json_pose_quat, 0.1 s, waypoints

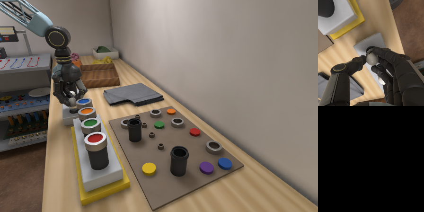R 592 -71 907, 0 0 -100, -5 100 0, 27, tips 0 -23 176, 30 12 175, 0 27 179, -30 12 175. Camera -122 -554 1279, 88 9 -46, 11 -99 2
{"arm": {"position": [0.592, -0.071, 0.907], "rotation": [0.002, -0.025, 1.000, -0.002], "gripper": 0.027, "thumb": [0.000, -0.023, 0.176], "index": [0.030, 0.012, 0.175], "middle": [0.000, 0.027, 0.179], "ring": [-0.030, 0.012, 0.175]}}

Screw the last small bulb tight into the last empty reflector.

{"arm": {"position": [0.586, -0.069, 0.907], "rotation": [0.001, 0.322, 0.947, 0.001], "gripper": 0.013, "thumb": [0.000, -0.004, 0.168], "middle": [0.000, 0.012, 0.175], "ring": [-0.030, 0.011, 0.175]}}
